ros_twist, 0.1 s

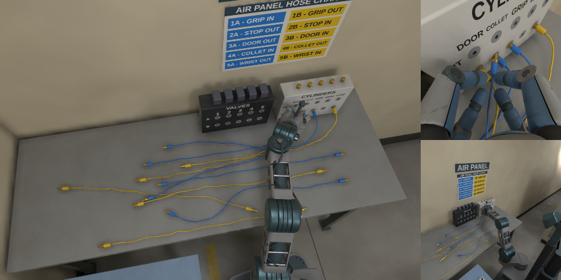R 689 -227 96, 46 -57 -68, -85 -7 -52, 21, tips 0 -20 158, 20 0 157, 0 20 157, -20 0 157. Base. Camera 176 332 1226, 43 -16 -89, -33 -94 1

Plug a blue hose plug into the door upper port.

twist: {linear: {x: 0.005, y: -0.002, z: -0.070}, angular: {x: 0.00, y: 0.00, z: 0.00}}
gripper: {position: 0.022}
thumb: {thumb_x: 0.000, thumb_y: 0.000, thumb_z: 0.000}
index: {index_x: 0.000, index_y: 0.000, index_z: 0.000}
middle: {middle_x: 0.000, middle_y: 0.000, middle_z: 0.000}
ring: {ring_x: 0.000, ring_y: 0.000, ring_z: 0.000}
cmd_vel: {linear: {x: 0.000, y: 0.000}, angular: {z: 0.00}}
